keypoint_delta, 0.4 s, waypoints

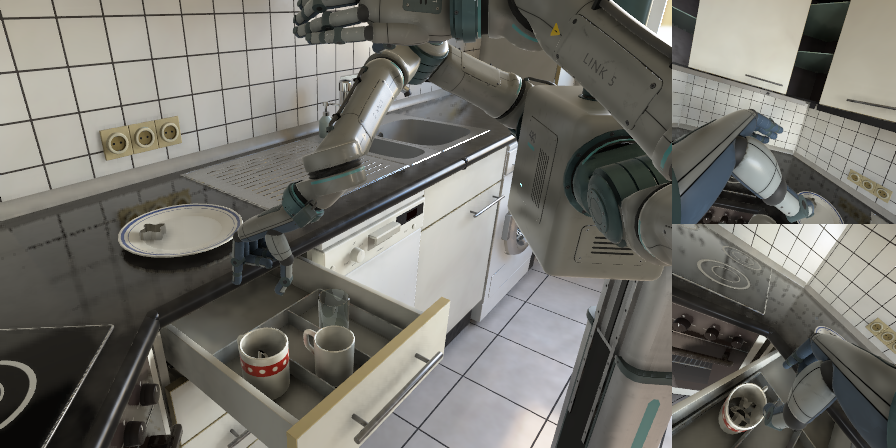R -121 392 608, -8 99 -9, -95 -5 30, 34, tips 15 11 122, 15 84 123, 6 36 86, -8 32 78, -18 32 70. L 10 29 605, -57 42 70, 82 37 44, 93, tips 15 10 122, 21 -103 119, 4 -105 123, -13 -106 119, -28 -102 98. Camera 599, 0 43 90, 100 0 0

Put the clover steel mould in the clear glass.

R475476574470485440468484460t500498500i500501500r500500500l500500500 L500500500499500500499501500
